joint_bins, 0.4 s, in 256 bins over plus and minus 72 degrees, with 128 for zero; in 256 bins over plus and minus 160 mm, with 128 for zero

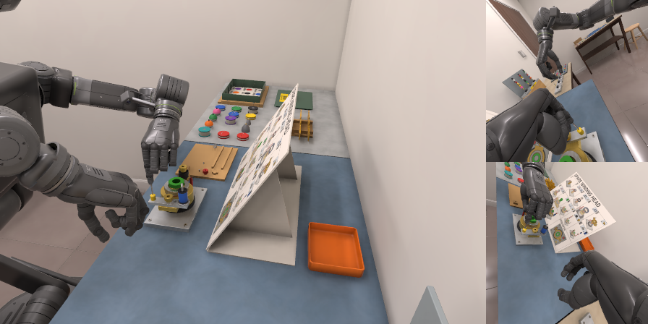R joints 121 80 -90 120 99 -70 9, 429 -289 163, 0 1 -100, 83 56 0, 22, tips 15 28 125, 24 65 125, 6 65 126, -10 40 66, -21 39 59. L joints 79 24 -58 102 97 -64 -19, 433 -72 122, -7 -32 -95, -1 95 -32, 0, tips 21 -44 80, 17 -48 125, 6 -44 74, -10 -40 66, -22 -38 60. Torso joints 188. Base. Camera 619 -703 533, 2 87 -50, 100 -1 3

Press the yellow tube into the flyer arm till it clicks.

128 128 128 128 128 128 128 58 128 128 128 128 128 128 128 128 128 128 128 128 128 128 128 131 128 130 128 130 126 130 0 128 128 128 128 128 128 128 128 128 128 128 128 128 128 128 128 128 128 128
